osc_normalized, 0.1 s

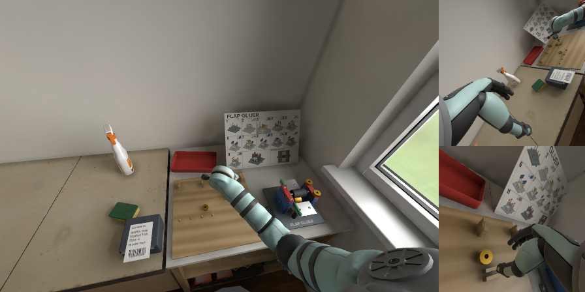R 505 -262 767, 0 -1 -100, 54 -84 1, 40, tips 12 13 105, 18 65 106, 3 66 105. L 358 381 1119, 0 0 -100, -87 50 0, 64, tips 13 -1 104, 17 -78 106, 3 -77 105. Base. Head -22 36. Camera 128 -31 1399, 69 -30 -66, -37 -93 4

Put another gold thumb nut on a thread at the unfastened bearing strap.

[0.020, 0.040, -0.019, -0.003, 0.001, 0.010, 0.01, 0.000, 0.000, 0.000, 0.000, 0.000, 0.000, 0.000, 0.000, 0.000, 0.000, 0.000, 0.000, 0.000, 0.000, 0.000, -0.59, 0.000, 0.000, 0.000, 0.000, 0.000, 0.000, 0.000, 0.000, 0.000, 0.000, 0.000, 0.000, 0.000, 0.000]
